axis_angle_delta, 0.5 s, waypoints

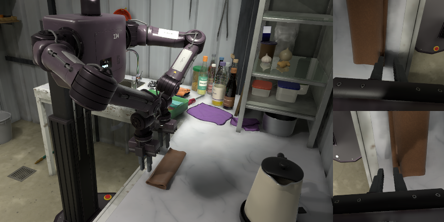R 349 -85 52, 9 0 -100, 99 6 9, 20. L 337 101 52, 9 1 -100, -99 -6 -9, 20. Camera 753 -802 676, -38 83 -42, 90 44 5

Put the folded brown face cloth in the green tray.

right position: 2.3 -0.9 0.0; rotation: 0.08 -0.06 1.00 34.2; gripper: 4.4
left position: 2.0 1.2 0.1; rotation: -0.06 -0.07 -1.00 33.1; gripper: 4.4
